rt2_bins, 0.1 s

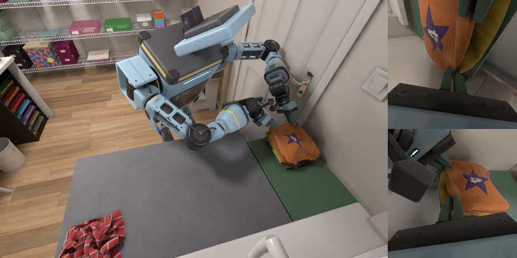R 508 237 875, 57 54 -62, 81 -46 35, 6. L 564 336 872, 69 -1 -72, -67 38 -64, 7. Base. Camera 717 -516 1553, -51 46 -73, 67 74 0

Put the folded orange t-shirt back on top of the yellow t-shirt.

0 128 128 127 128 128 128 239 128 128 127 128 128 128 240 128 128 128
